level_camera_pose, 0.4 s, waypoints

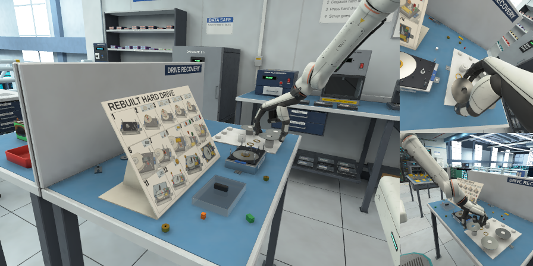R 311 306 964, -1 100 1, -69 -1 73, 87, tips 21 12 176, 34 120 178, 9 120 178, -14 58 85, -30 58 76. Base. Camera 369, 1 31 95, 100 -4 0
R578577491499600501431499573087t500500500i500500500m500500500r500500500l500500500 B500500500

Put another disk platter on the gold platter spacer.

R567571477499600499425500566072t500507500i499496500m500498499r499501497l500501498
